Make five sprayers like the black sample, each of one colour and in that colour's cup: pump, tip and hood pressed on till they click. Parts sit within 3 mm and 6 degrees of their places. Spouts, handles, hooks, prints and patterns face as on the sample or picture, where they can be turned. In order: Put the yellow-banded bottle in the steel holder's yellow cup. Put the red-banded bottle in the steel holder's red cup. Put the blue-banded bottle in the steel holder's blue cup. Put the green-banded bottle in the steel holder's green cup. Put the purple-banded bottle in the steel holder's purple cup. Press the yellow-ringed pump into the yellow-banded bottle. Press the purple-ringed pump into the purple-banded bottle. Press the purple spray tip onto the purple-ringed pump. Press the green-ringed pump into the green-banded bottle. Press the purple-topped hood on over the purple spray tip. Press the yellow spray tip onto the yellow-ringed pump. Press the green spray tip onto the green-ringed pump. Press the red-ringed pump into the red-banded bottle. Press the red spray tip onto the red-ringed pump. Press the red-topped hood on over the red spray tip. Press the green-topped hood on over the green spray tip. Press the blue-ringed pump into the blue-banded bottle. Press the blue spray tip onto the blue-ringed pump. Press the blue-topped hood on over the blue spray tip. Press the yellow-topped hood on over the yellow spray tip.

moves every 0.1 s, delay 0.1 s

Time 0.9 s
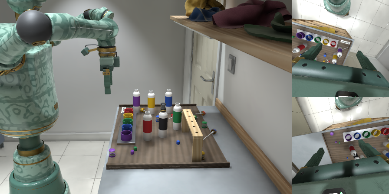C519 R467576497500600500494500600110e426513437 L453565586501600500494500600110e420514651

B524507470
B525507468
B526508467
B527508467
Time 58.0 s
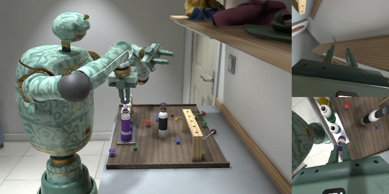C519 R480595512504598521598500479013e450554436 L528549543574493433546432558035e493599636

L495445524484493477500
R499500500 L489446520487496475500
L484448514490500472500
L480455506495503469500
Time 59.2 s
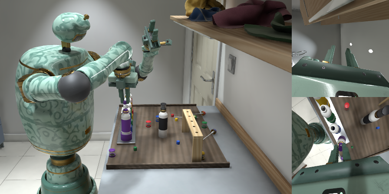C519 R480595513504598521598500479013e450554436 L509519541503442418470422554035e491595642

L503550483524509479500
L509555487524508483500
L514558490524507486500
L517558492525505489500
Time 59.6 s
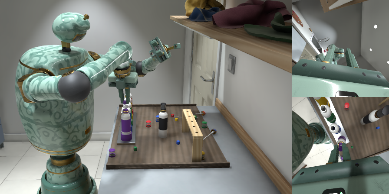C519 R480595513504598521598500479013e450554436 L511538535481471406453418534035e492588644

L520558494525504491500
L523559498525503493500
L524559501525501495500
L525557504526500497500
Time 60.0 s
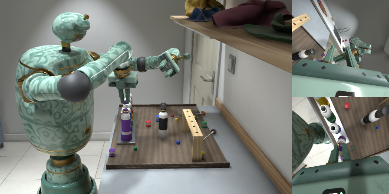C519 R480595513504598521598500479013e450554436 L522568532474515405442419503035e495581641

L526556507527499498500
L527555511527497499500
L528553514527495499500
L528550518527494500500
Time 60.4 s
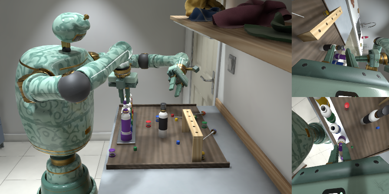C519 R480595513504598521598500479013e450554436 L534593536477551417441425470035e498575636

L528547521528492500500
L528544525528491499500
L528540528529490499500
L528535532529488498500
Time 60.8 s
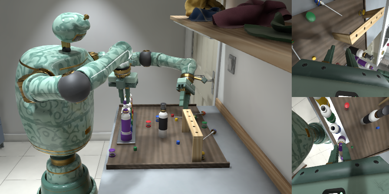C519 R480595513504598521598500479013e450554436 L545611544484578439446442439035e501570627

L528528535529487497500
L527520536528486496500
L524512535526486495500
L518507529521489495500
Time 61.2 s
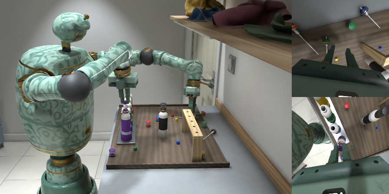C519 R480595513504598521598500479013e450554436 L559625562497598481462481409035e502565616

L512503518514493496500
L506502509507496498500
L501501503503498499500
hold
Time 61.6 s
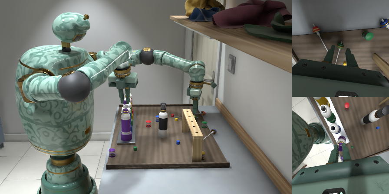C519 R480595513504598521598500479013e450554436 L564627569502600499472499404035e503563609

hold
hold
hold
R500503501 L500506499
R500506502 L501513498499501500500
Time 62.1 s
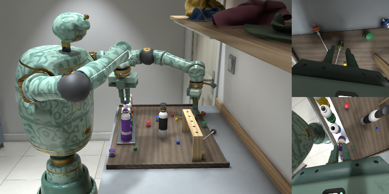C519 R480596513504598521598500479013e450554436 L564627569502600499472500404035e503563609

R500508502500499500500 L501515498
R500508501 L500513499
R499507500 L499510500
R499506500 L499507500
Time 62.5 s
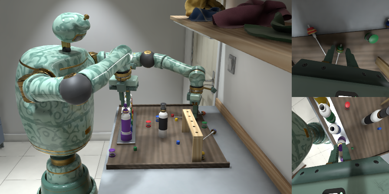C519 R481599513504598521598501480013e450556436 L564634568502600498471499404035e503567608

R500507501
R500508501 L499501500
R499509501
R500511501
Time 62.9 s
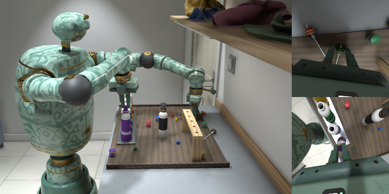C519 R481601513505598521598500479013e451557436 L564635568502600498471499404035e503568608

R500512501
R500511500
R499506500
R499501500
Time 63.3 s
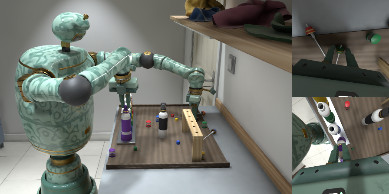C519 R481601513505598521598500479013e451557436 L564635569502600498471499404035e503568608

R500500500 L501499500
hold
R499500500
hold
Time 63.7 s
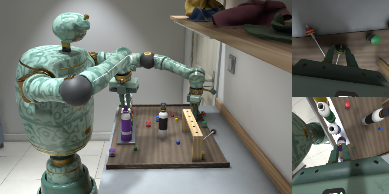C519 R481601513504598521598500480013e451557436 L564635569502600498471499404035e503568608

hold
R499500500500500500521 L499500500500500500465
hold
hold
R500499500
